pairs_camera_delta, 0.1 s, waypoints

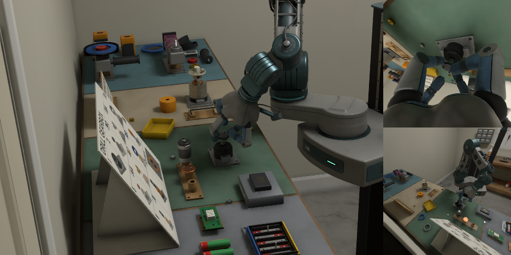R 94 18 1789, -33 62 71, -80 21 -56, 32, tips 0 -21 157, 21 0 125, 0 31 161, -21 0 124. Base. Camera 838, -6 -91 -41

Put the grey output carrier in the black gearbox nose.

position x=+0 y=+6 z=+2 grip=-15 thumb thumb_x=+0 thumb_y=+4 thumb_z=-1 index index_x=-1 index_y=+0 index_z=+1 middle middle_x=+0 middle_y=-6 middle_z=-2 ring ring_x=-1 ring_y=+0 ring_z=+1
